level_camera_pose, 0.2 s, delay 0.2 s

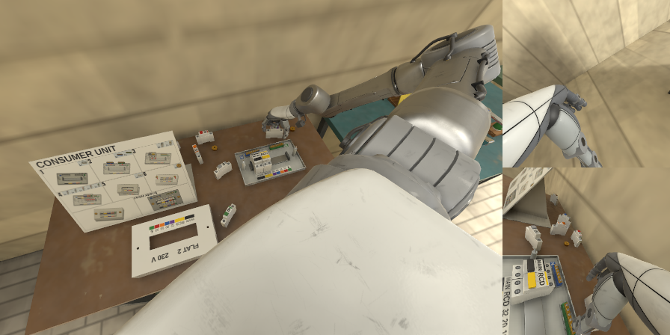R 98 645 571, -4 100 -3, -88 -2 48, 50, tips 11 5 134, 16 96 136, 7 47 80, -11 44 71. L -616 88 -200, -19 -7 98, 98 -7 19, 104, tips 9 10 133, 25 -112 135, 6 -113 135, -11 -113 131. Base. Head -43 58. Camera 759, 0 85 52, 100 0 0
R525661393496600497412498548050t500500500i500500500m500500500r500500500 L346522200481493598598493519104t500500500i500500500m500500500r500500500 B500500500 E500500

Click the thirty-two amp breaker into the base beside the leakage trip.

R527661402501597525401497515050m499500500
